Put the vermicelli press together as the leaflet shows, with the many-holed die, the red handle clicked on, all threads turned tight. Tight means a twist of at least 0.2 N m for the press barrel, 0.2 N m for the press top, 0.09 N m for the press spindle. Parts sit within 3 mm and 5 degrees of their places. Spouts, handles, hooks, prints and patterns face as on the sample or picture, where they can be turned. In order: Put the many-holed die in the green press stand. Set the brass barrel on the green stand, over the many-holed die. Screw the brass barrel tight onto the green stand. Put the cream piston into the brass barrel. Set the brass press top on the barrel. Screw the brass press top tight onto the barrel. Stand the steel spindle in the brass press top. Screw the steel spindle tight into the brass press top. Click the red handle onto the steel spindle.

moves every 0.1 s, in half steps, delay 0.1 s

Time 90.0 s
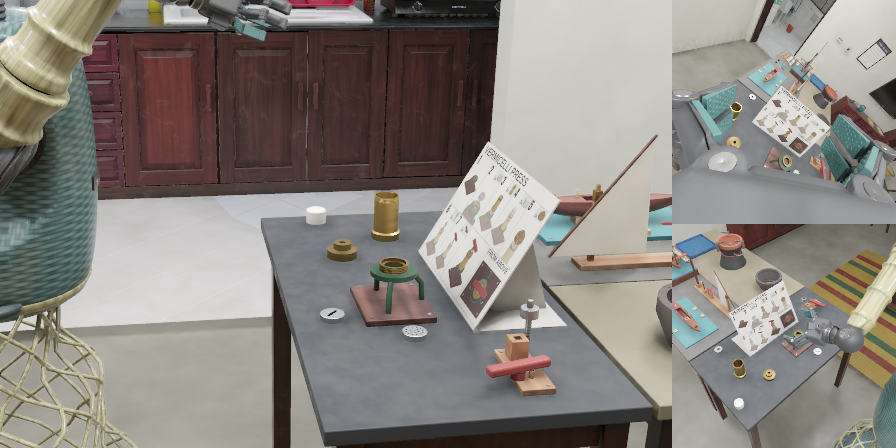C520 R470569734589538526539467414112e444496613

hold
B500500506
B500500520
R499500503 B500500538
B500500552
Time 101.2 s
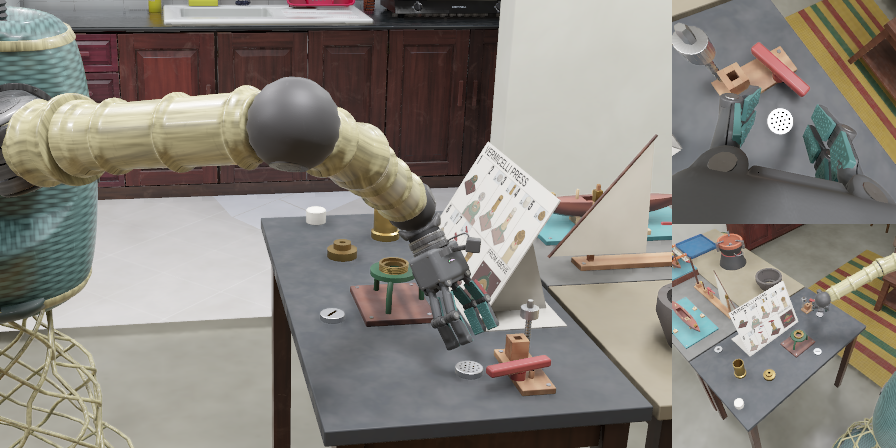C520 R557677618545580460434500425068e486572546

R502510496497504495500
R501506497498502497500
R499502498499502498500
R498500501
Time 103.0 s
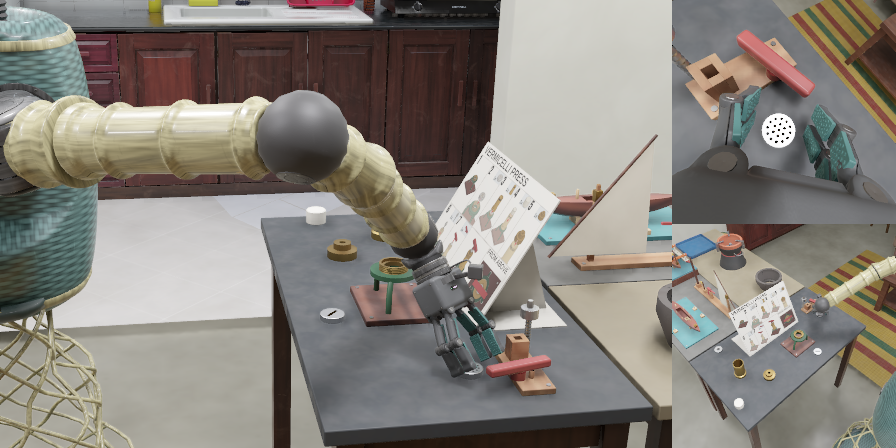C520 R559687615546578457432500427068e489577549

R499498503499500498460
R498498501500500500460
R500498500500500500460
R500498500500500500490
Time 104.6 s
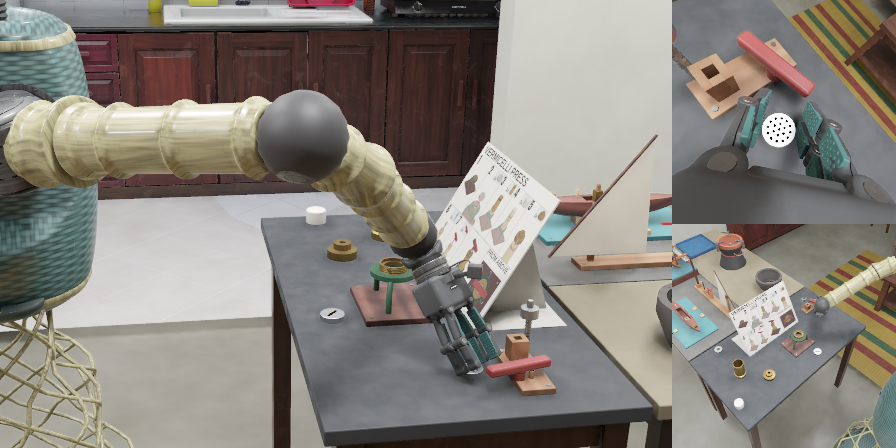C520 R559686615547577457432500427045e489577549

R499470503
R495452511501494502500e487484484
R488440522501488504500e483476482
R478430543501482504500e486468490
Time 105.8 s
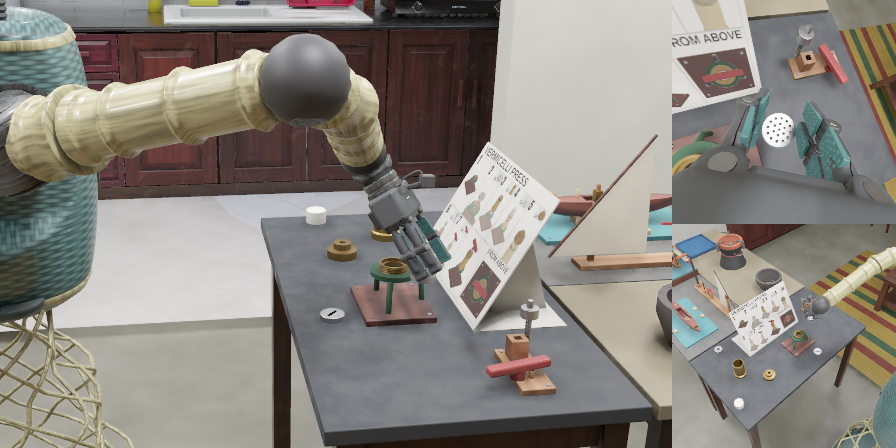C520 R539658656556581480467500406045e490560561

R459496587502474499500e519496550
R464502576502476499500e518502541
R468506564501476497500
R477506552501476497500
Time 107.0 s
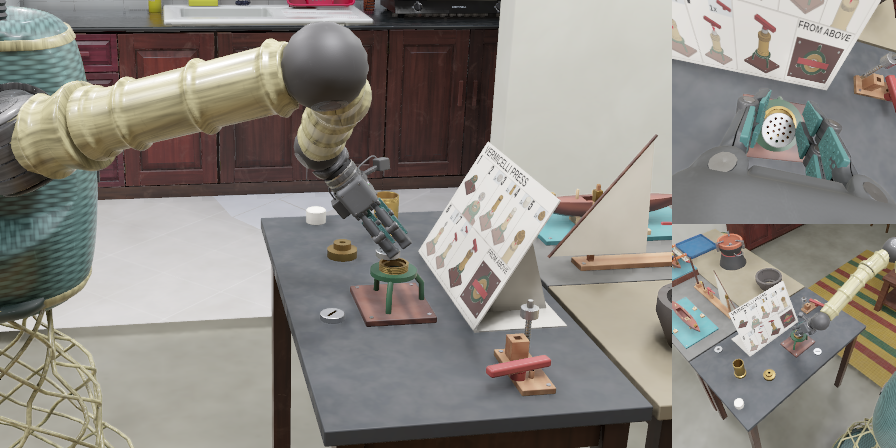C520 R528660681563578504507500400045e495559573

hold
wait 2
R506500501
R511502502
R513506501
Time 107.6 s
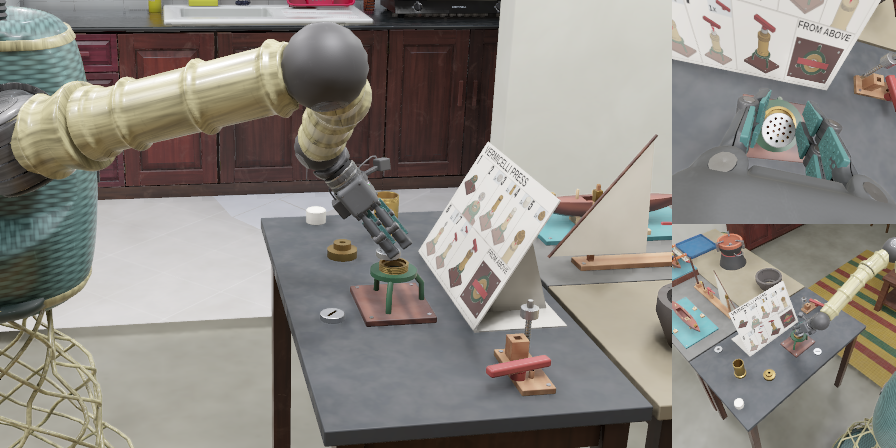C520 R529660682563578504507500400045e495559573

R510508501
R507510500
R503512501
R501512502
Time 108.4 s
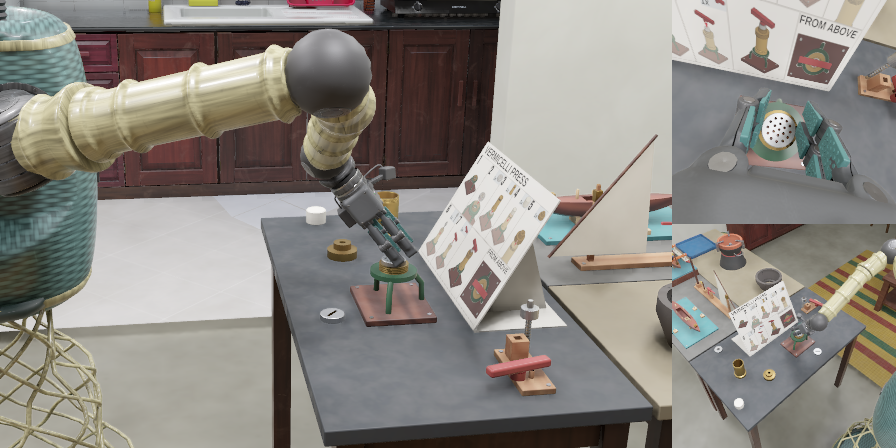C520 R531665682563578504507500400045e496562574

hold
R498502501500498500517
hold
R500502500500500500500
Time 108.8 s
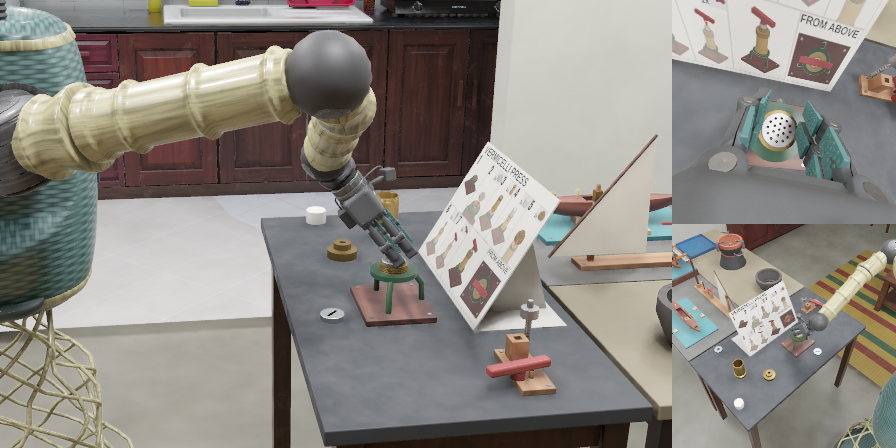C520 R531665682563578505508500400058e496562574

R500500500
R498490501500500500515
R498478501
R501470512498496501500
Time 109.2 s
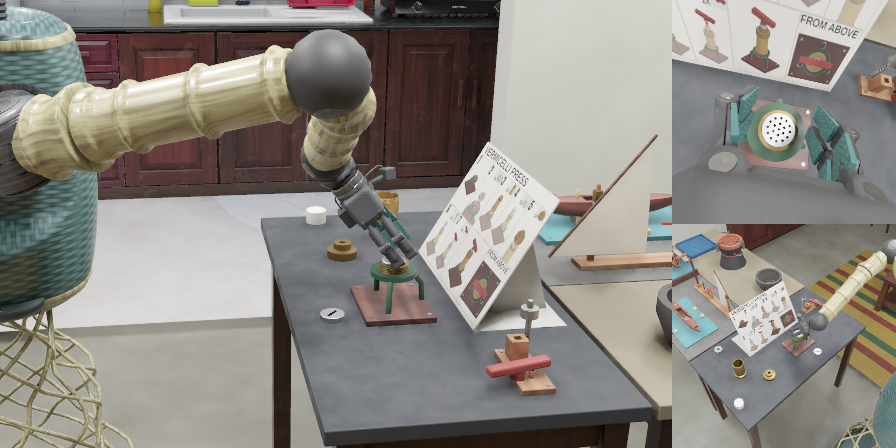C520 R531663682563578505508500400076e496561573

R500470529492490506500
R500474550485484510500
R498482573482478512500
R500486587480474513500
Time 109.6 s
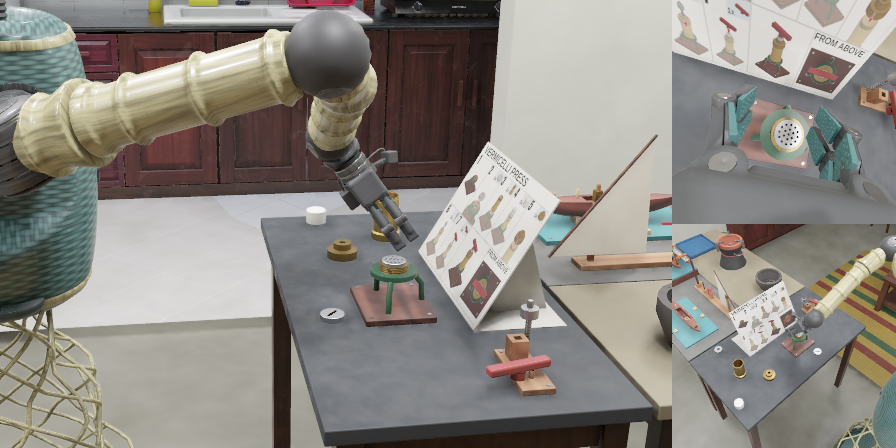C520 R531658692557582504520491402077e496554583

R499490589481472515500
R498494588481470515500e510494580
R498496588484470515500
R499498589484470515500
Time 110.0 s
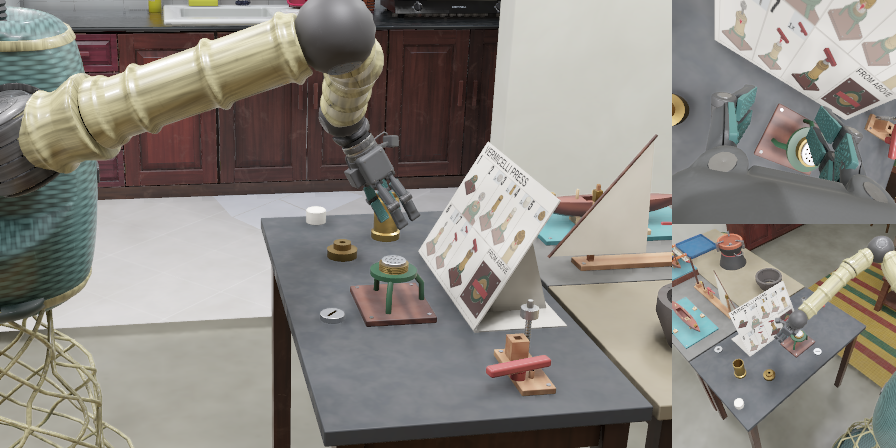C520 R531656711546588503542481411077e498552602

R499500589486470514500
R496502589487468516500
R500502587487468516500
R500502587488468515500
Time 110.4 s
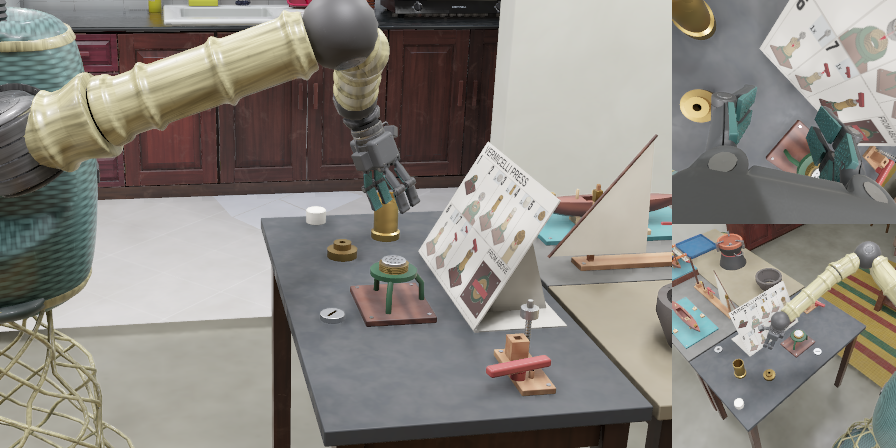C520 R530656731534594502564478426077e500555620

R498504588490468514500
R498506590491468516500
R498508588491468516500
R500508587493468514500
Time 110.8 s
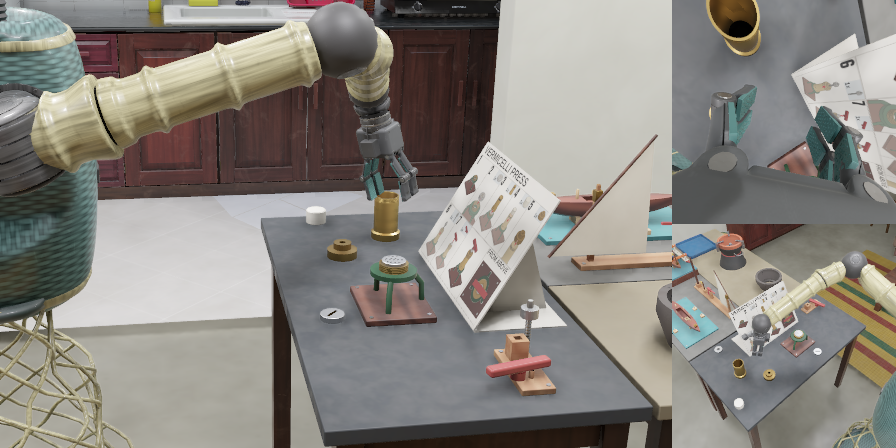C520 R530658751522598501582482446077e500563637

R500510587494466513500
R498512583496466515500
R498512573496466515500
R499510560497468514500
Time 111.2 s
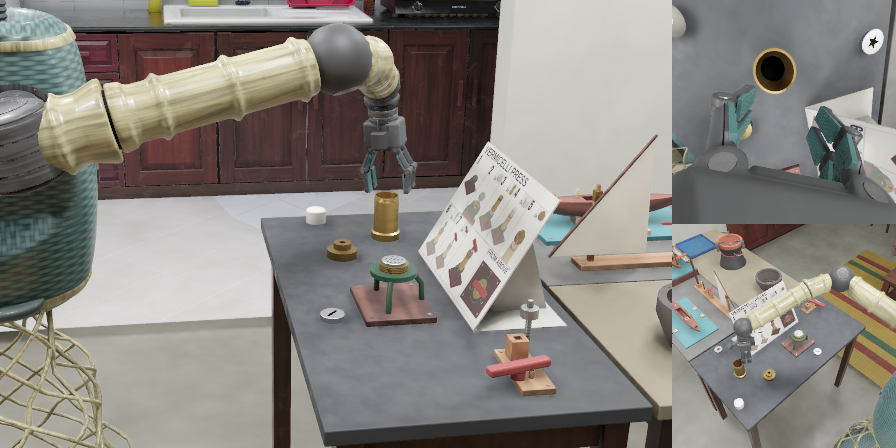C520 R530660768510600501595491470077e498574654

R498508547497470514500
R499508532498476511500
R499504520500482507500
R501502512501490504500
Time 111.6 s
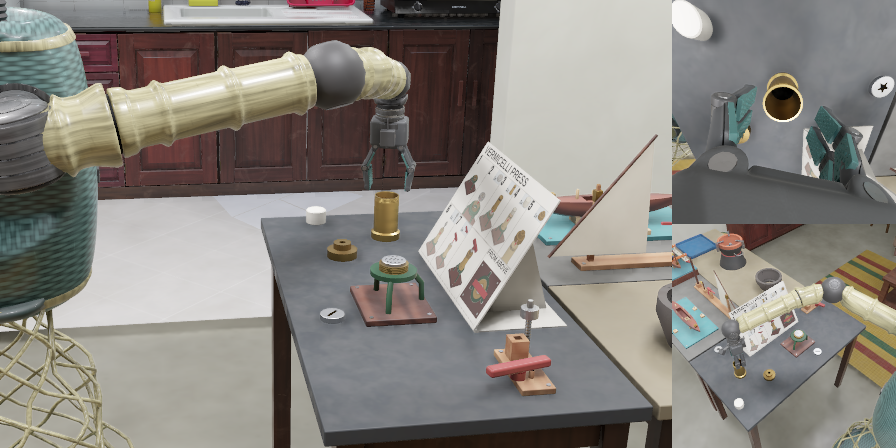C520 R530662776501600500599499488077e496581663

R499500506501496502500
R499500503
hold
hold
hold
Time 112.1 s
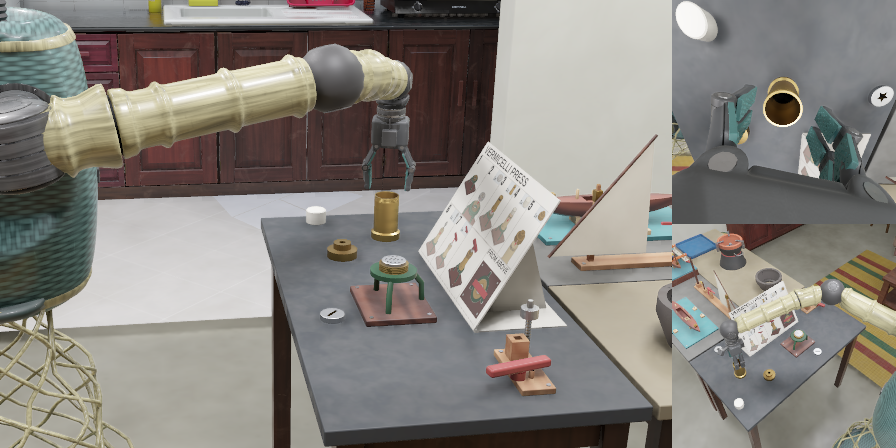C520 R530662777500600500599500490077e496581664

hold
hold
hold
R502500499
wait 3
R497512499
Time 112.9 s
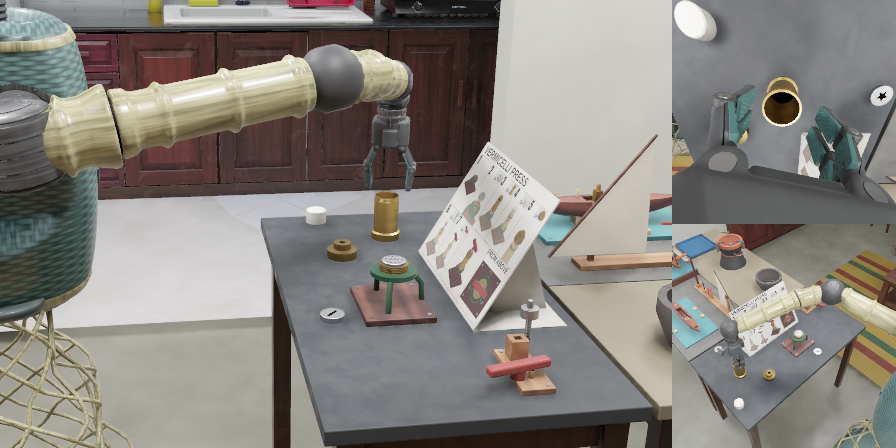C520 R530662777500600500599500490077e496582664

R496524498
R497534499
R500538500
R500534500
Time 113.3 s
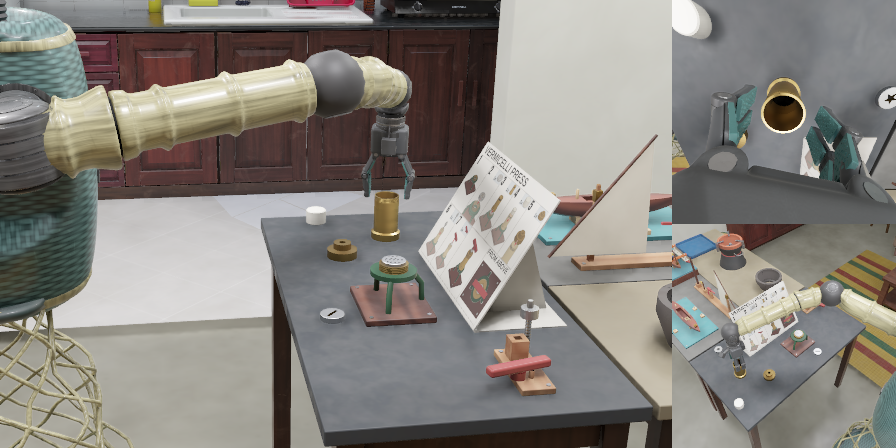C520 R530669777500600500599500490077e497585664

R500526500
R497514499
R497506499
hold
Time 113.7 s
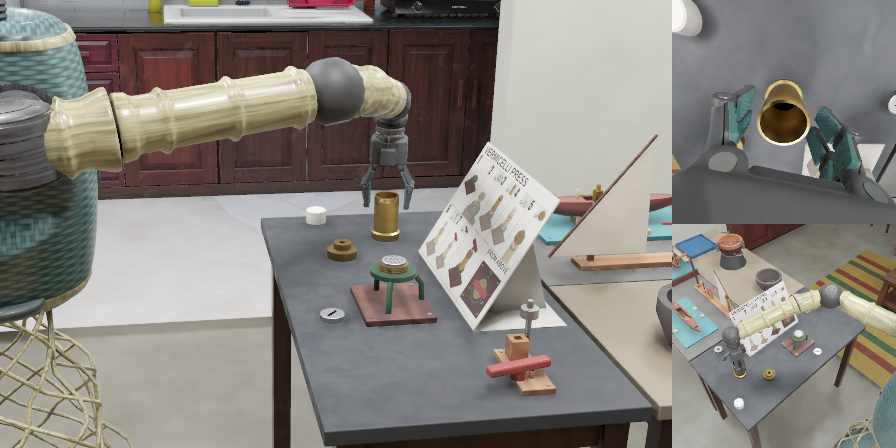C520 R529673777500600500599500490077e497587664

R500500500
R500500500500500500460
R500500500500500500460
R500498500500500500460
R500498500500500500460
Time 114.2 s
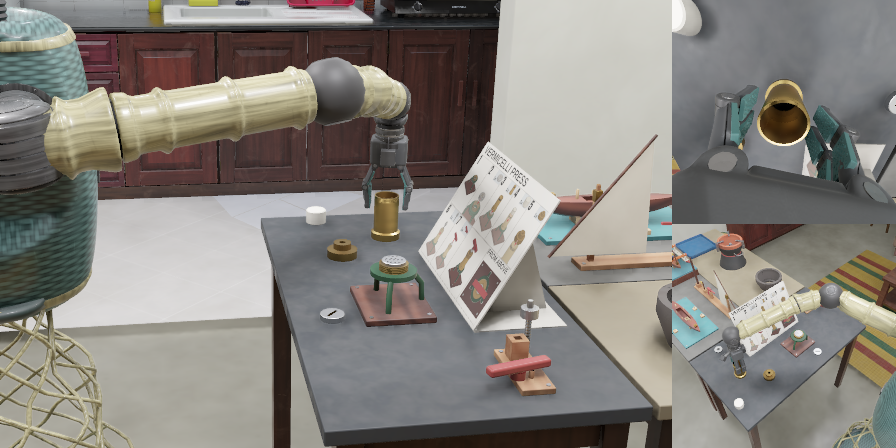C520 R529673777500600500599500490054e497587664

R500498500500500500490
R500498500500500500490
R500498500500500500490
hold
hold
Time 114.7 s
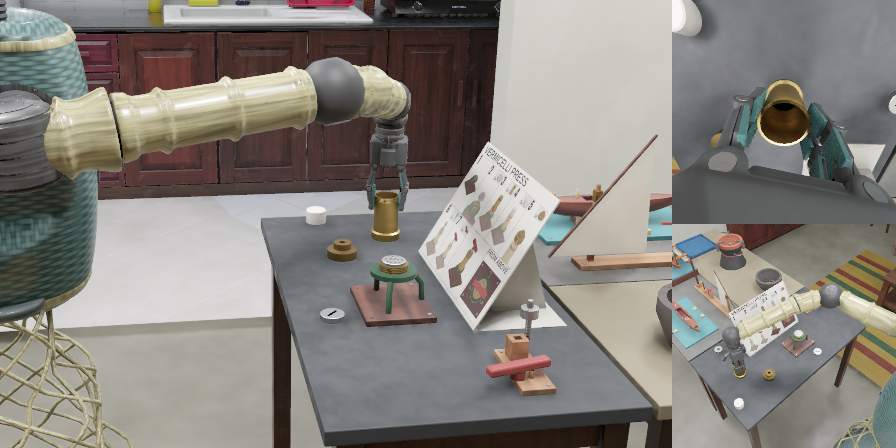C520 R529673777500600500599500490053e497587664

hold
hold
R500486500500490500500
R499472498500480500500
R499450491500474500500
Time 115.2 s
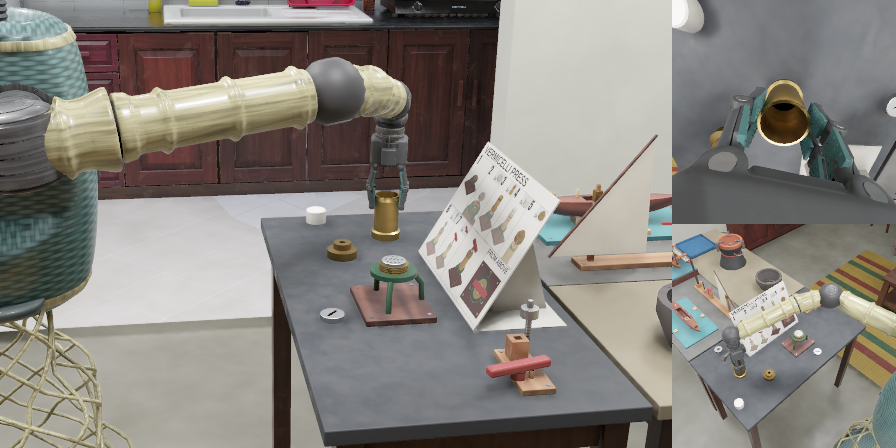C520 R530671777500600500600500497053e497586664

R499430477500468500500
R500424450500464500500
R500426423500464500500
R500438406500466500500
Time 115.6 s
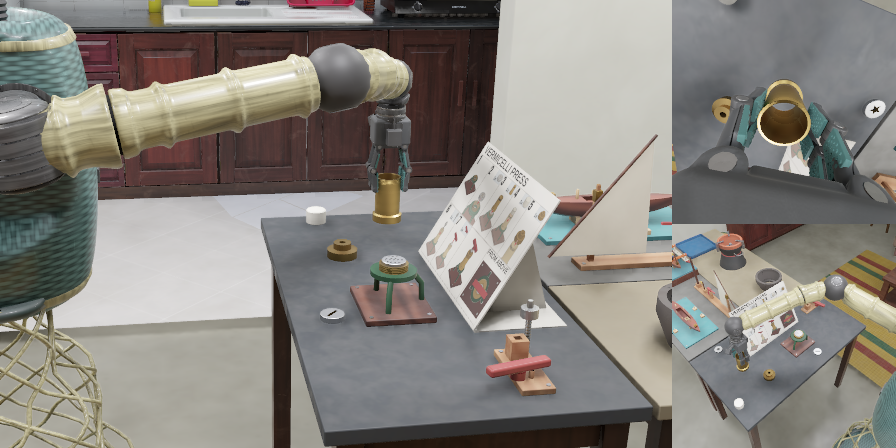C520 R530657766500600500597500523053e500577652

R499448400500466500500
R498458396500464500500
R497462394499464503500
R499466393499464503500
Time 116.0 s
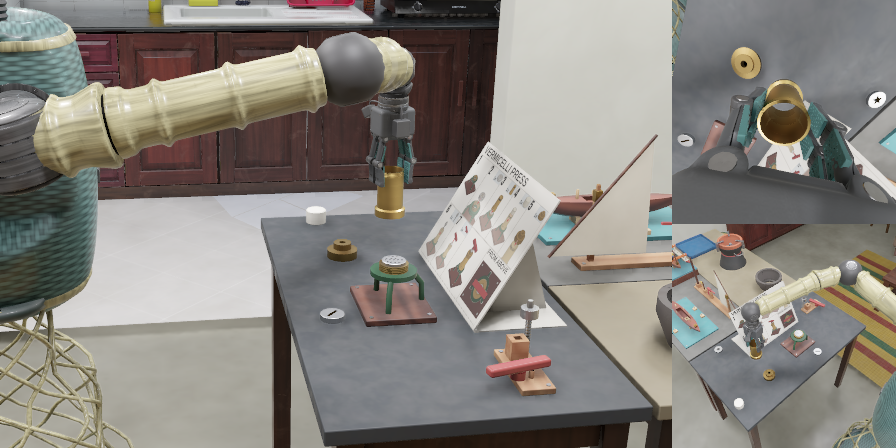C520 R529648744500600501588499548053e504571628

R500472392498464501500
R499478390500466500500
R496482390500466500500
R498486388498464501500e493506392
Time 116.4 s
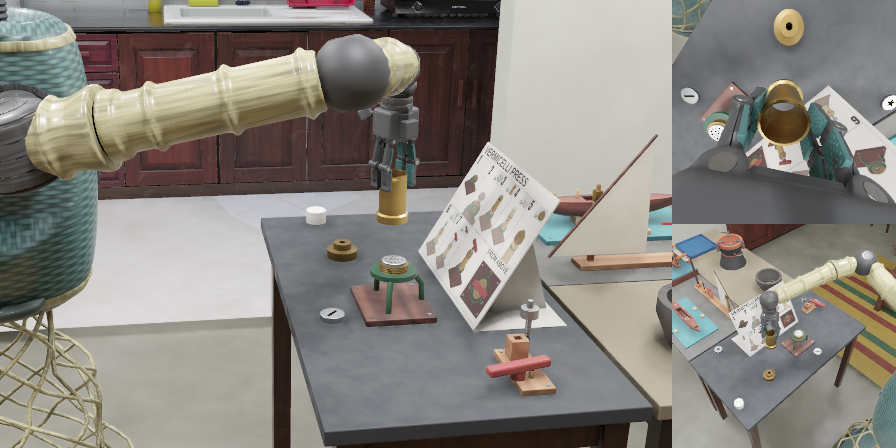C520 R529644720500600501572499570053e504568603

R498490391498464501500
R499494397498466501500
R499496405500466500500
R498498417500464500500
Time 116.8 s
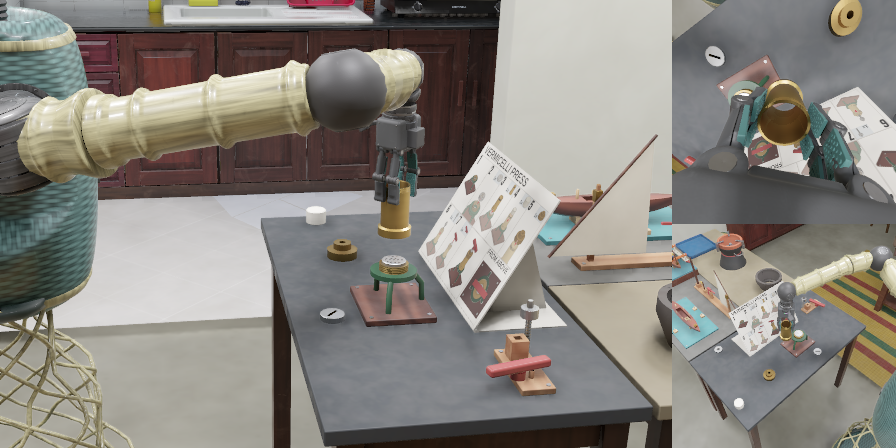C520 R529643698500600501551499586053e501570581

R497502430498464501500
R498502446498464501500
R500502460500466500500
R498500472500468500500
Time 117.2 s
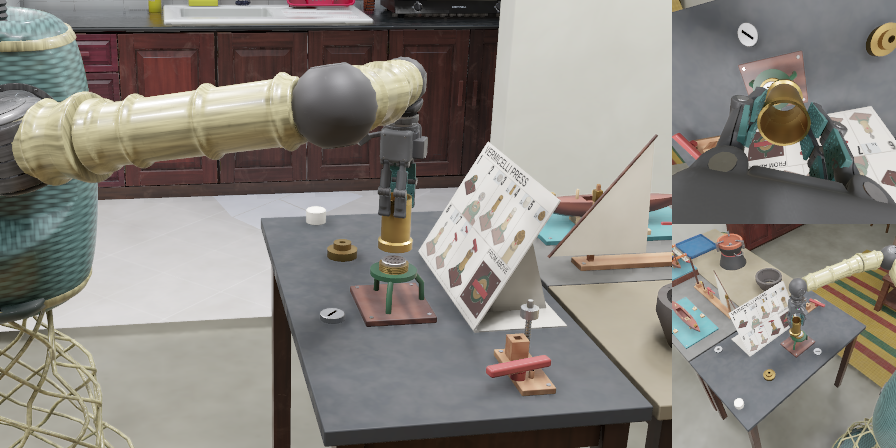C520 R529644685500600500525500597053e497572570

R498500479500470500500
R497498488500478500500
R498496494500486500500
R499496498500492500500
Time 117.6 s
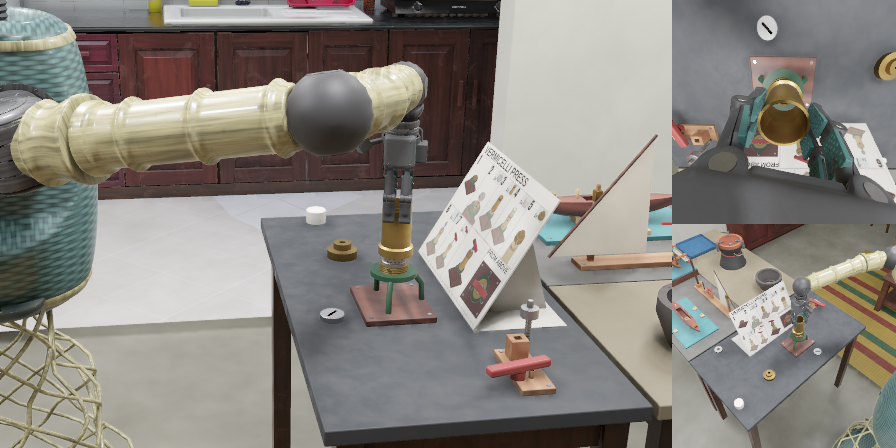C520 R529645682500600501508499600053e497573566

R499496498
hold
hold
hold
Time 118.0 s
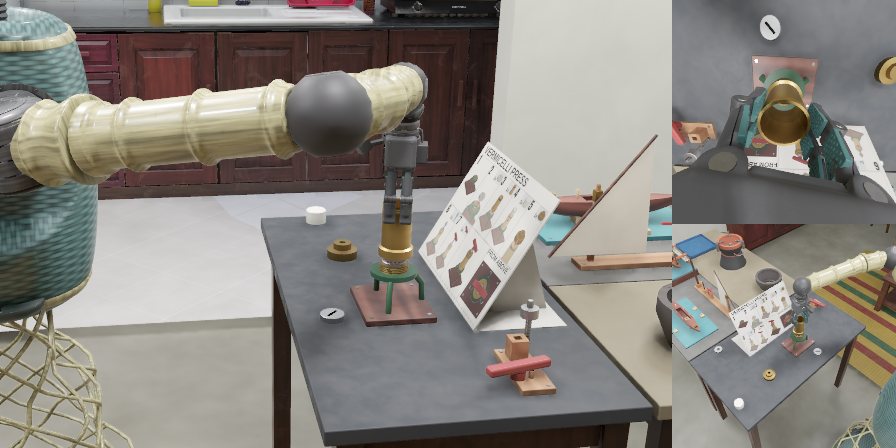C520 R529645681500600501507499600053e496573566

hold
hold
R498494501
R497494502
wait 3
R497498499
R496502501
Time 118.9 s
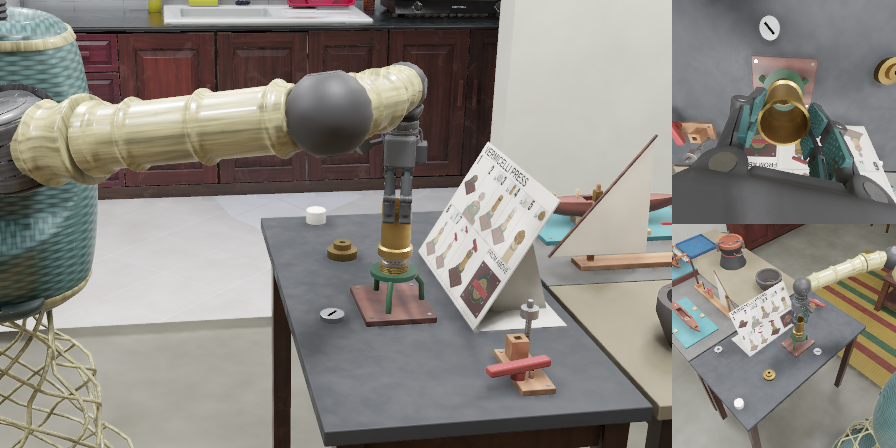C520 R529646681500600501507499600053e496573566

R496510501
R496516501
R497516499
R500510500e503514501
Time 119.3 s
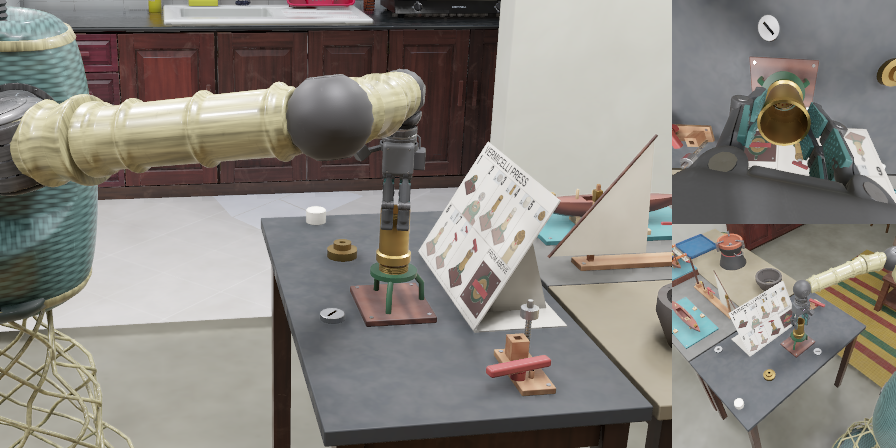C520 R528650681500600501507499600053e497575566

R498506501e503512501
R498508501500504500500
R500510500500524500500
R499510498501550502500
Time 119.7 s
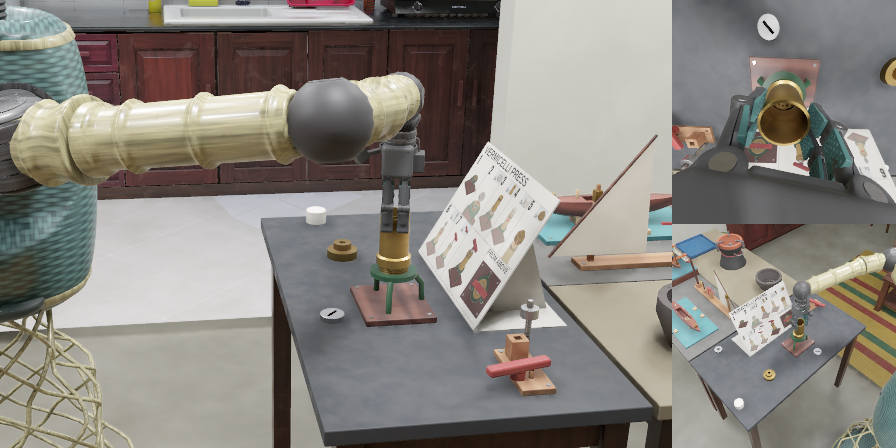C520 R528650682500600499514501599053e497576567

R499506498501576502500
R497500499500594500500
R497500499500600500500e498496497
R497500499500600500500
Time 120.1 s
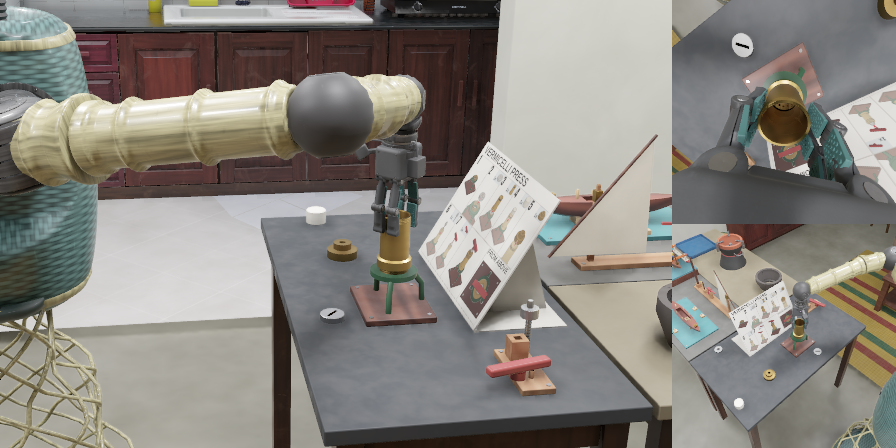C520 R528651681500600500572500570053e497574567

R497500499500600500500
R496500501500602500500
R496500501500602500500
R496500501500602500500e498490501
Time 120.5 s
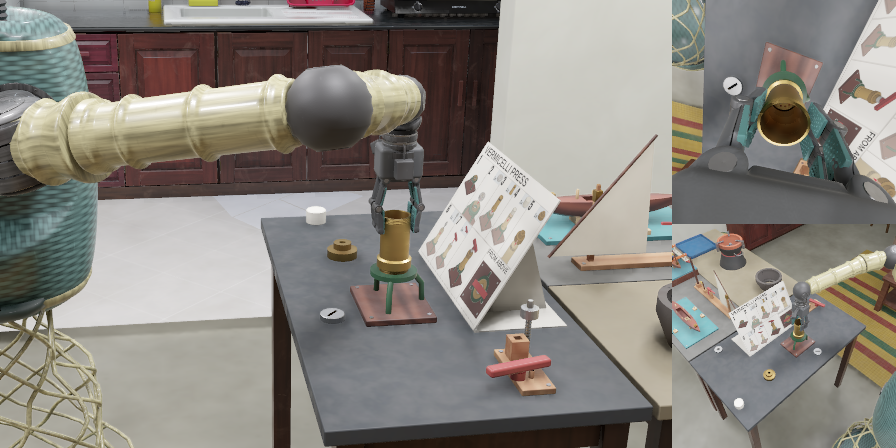C520 R528651681500600500600500500053e496571568

R496500501500602500500
R496500501500600500500
R496500501500600500500
R496498501498602501500e499490506
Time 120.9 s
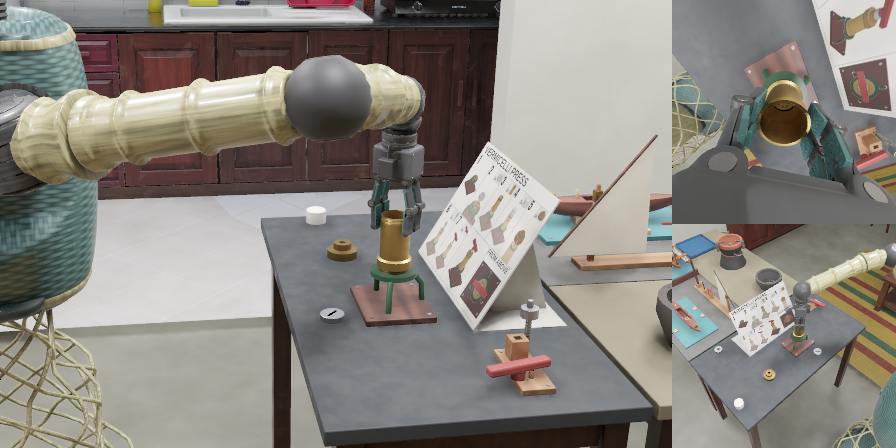C520 R528651681500600501572500431053e496568568

R496498501498602501500
R496498501498600501500
R496498501498600501500
R496498501498602501500
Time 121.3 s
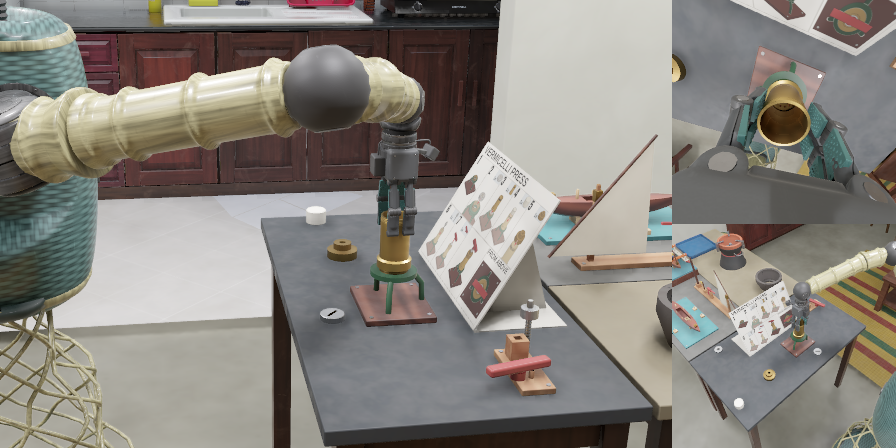C520 R528651681501600500504500400053e495564569

R496498501498602501500e498486508
R496498501498600501500
R496498501498600501500
R496498501498602501500
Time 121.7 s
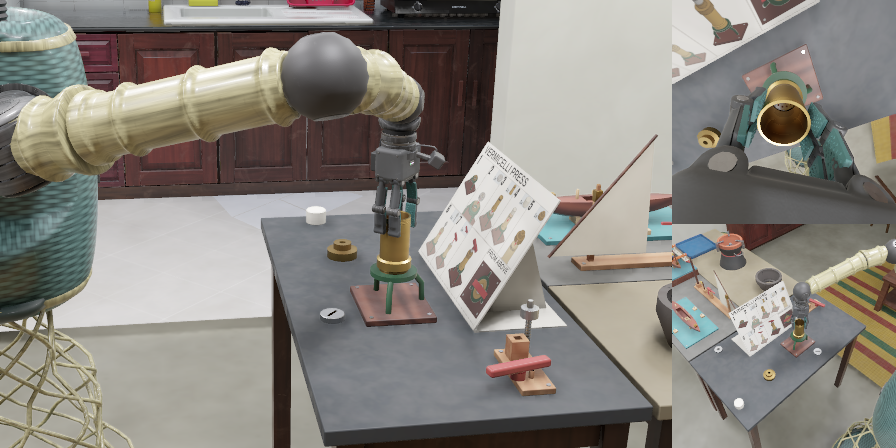C520 R528651681501600500434501425053e495561571

R497498502499602503500e498484508
R497498502499596503500
R496498501499574503500
R496498501499550503500
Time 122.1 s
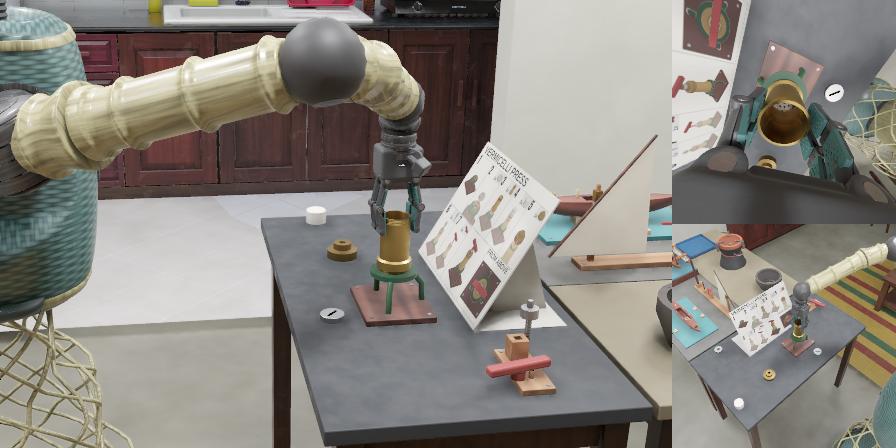C520 R528651681501600500401501484053e494556572

R496496501499524503500
hold
hold
R497502502501496502514
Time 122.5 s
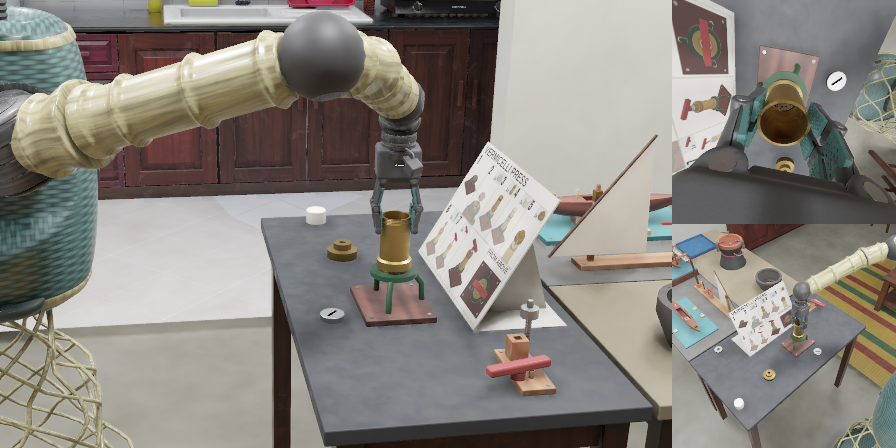C520 R528651681501600500400501495053e494556573

R497502502501484502500
R497500499498448501500
R499500498498414501500e504522492
R500500500500398500500
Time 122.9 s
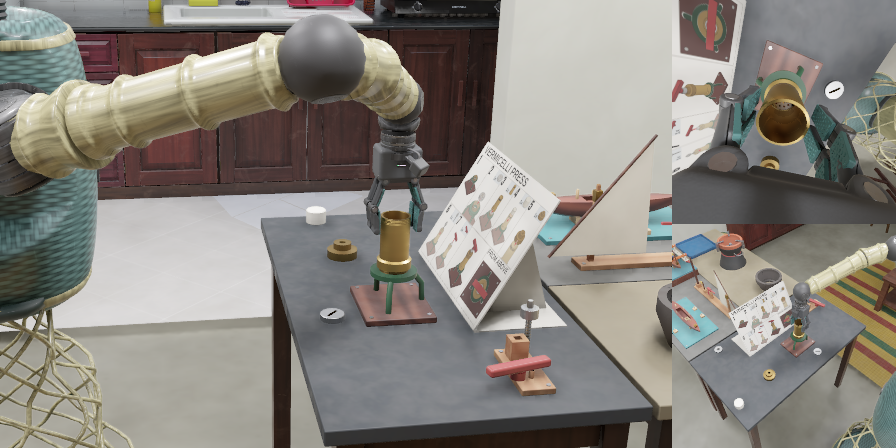C520 R528652681500600500409500459068e494558572

R500500500500396500500
R500498500500396500500
R499498503500396500500e506524494
R498500501500398500500
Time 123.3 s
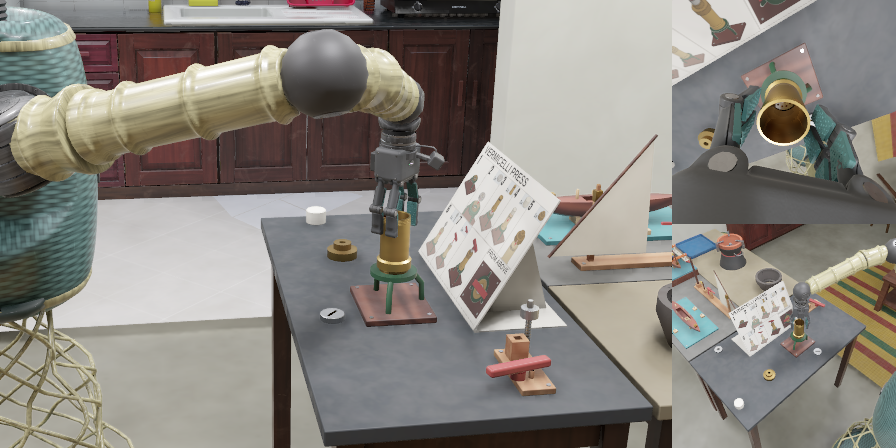C520 R528651681500600500465500406068e495563570

R500500500500400500500
R500498500500400500500
R498498501500400500500e503520493
R500500500500402500500
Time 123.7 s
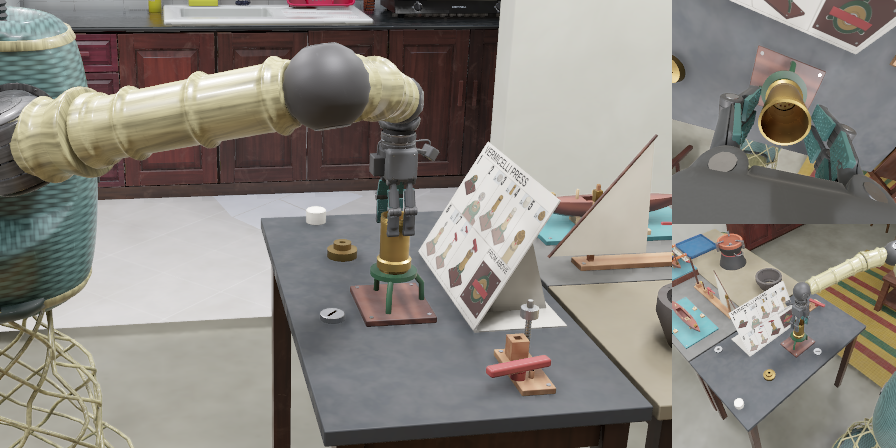C520 R528651681500600500540500408068e496566569

R500500500501402502500
R500500500500400500500
R498500501500400500500
R499498503500400500500e503518493
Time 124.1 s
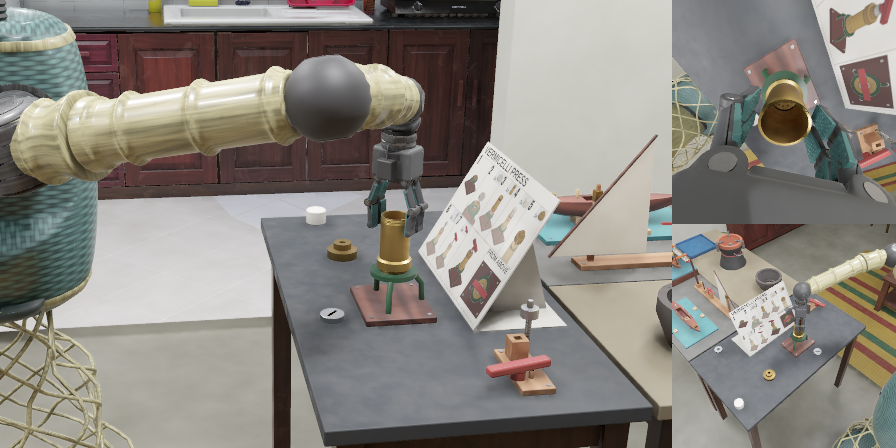C520 R528651681500600500592500461068e496569568

R501498502500402500500
R500500500500402500500
R500500500500400500500
R498500501500400500500e502516496
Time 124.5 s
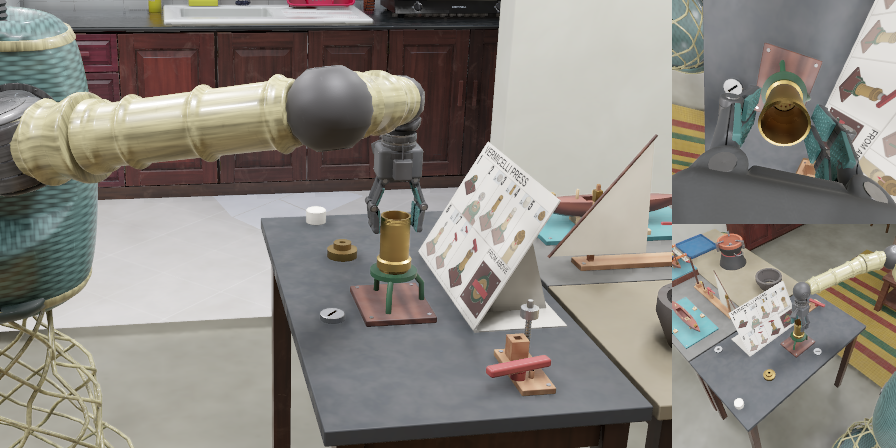C520 R528651681500600500594500535068e497572567

R500500500500402500500
R500500500500402500500
R500500500500400500500
R498498501500400500500e502518496
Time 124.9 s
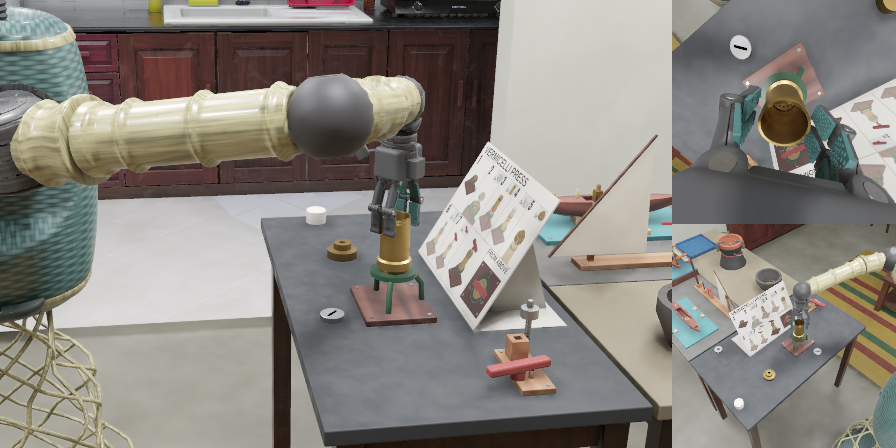C520 R528651681500600500544500590068e497575567

R500498500500402500500
R500500500500402500500
R498500501500400500500
R498498501500400500500
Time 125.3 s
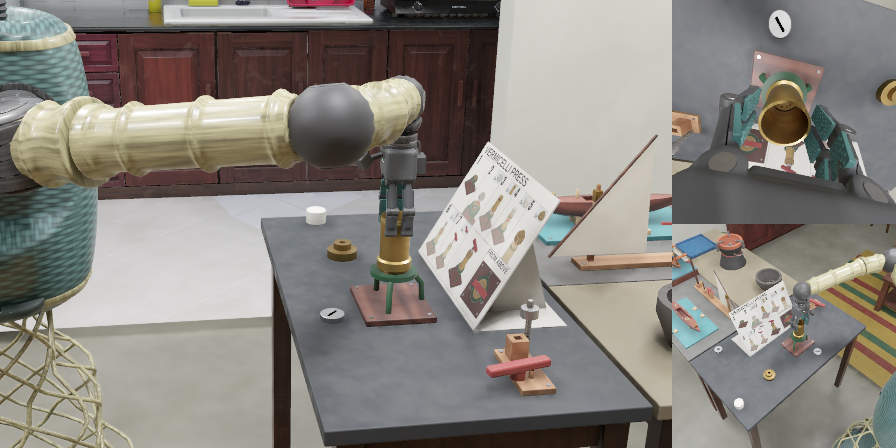C520 R528651681500600500471500596068e497577566

R501498502500402500500
R501500502500404500500e502512499
R500500500500424500500
R499500498500448500475
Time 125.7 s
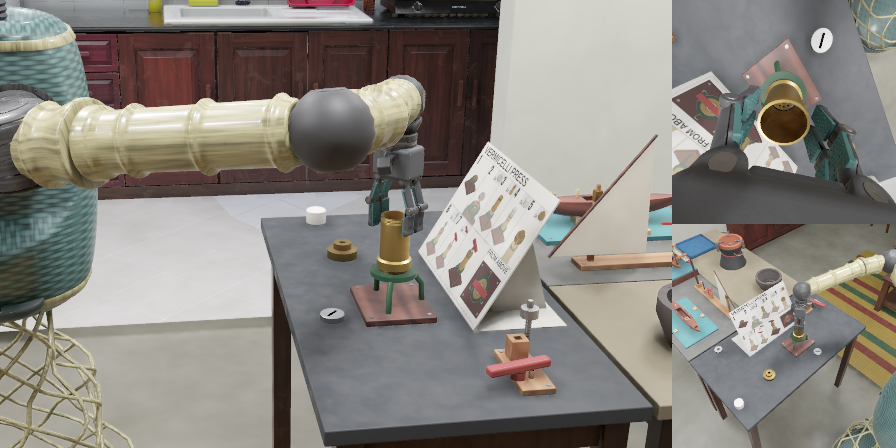C520 R528651681500600500417500556068e498579566

R498498501
R498500501500506500500
R499500503500546500500
R500500500500582500500e500500500
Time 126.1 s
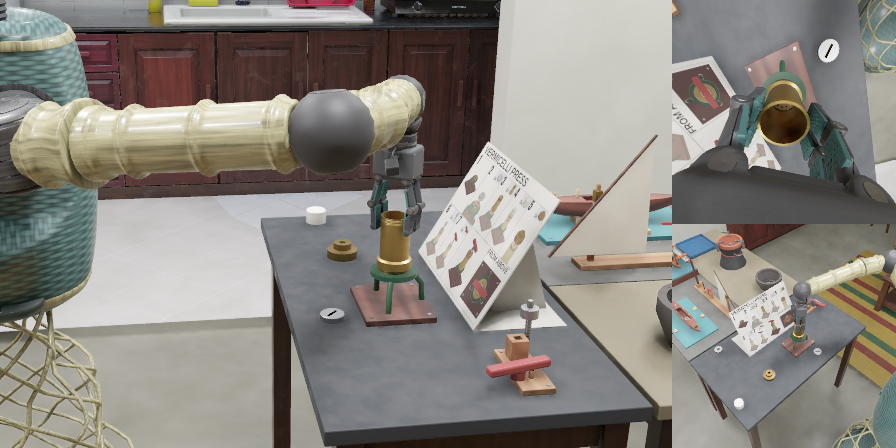C520 R528651681500600500419500559054e497579566

R500500500500598500500
R500500500500602500500
R500500500500602500500
R500500500500600500500
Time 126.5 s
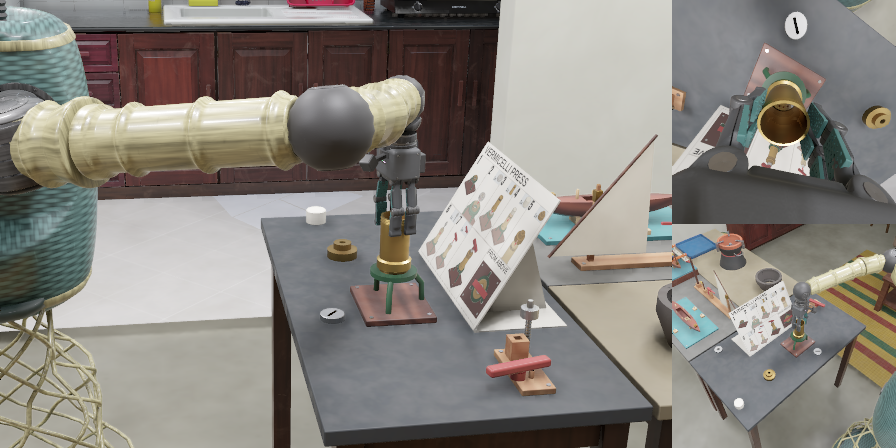C520 R528651681500600500482500598054e497577566

R500500500500600500500e499494503
R500500500500600500500
R500500500498600501500
R500500500498602501500
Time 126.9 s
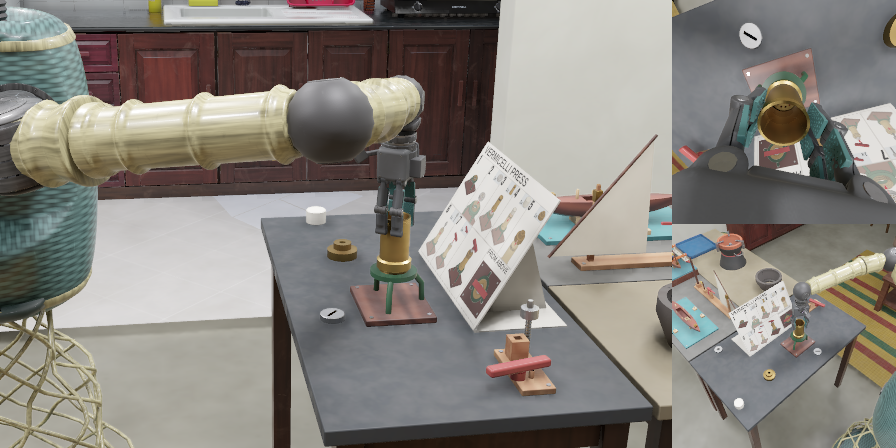C520 R528651681500600500555499583054e497575567

R500500500498602501500e499492503
R499500498498600501500
R499500498498600501500
R499500498498600501500
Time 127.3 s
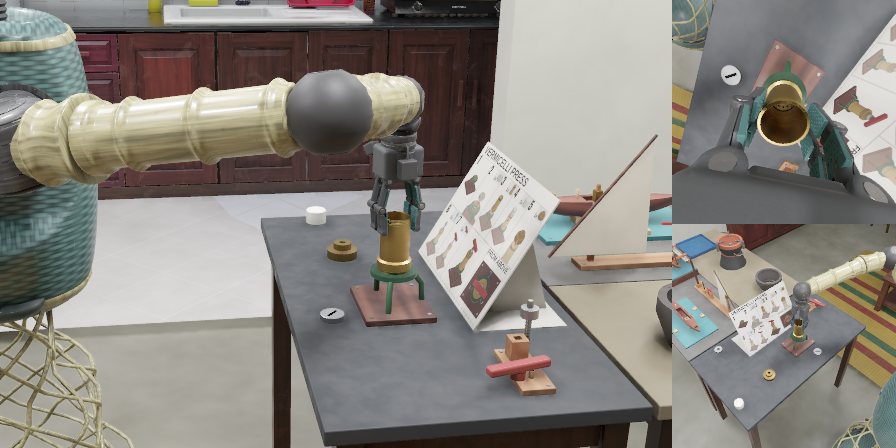C520 R528651682501600500598499521054e497572567

R499500498498600501500e499490503
R499500498501600502500
R499500498501602502500
R497500499499602503500
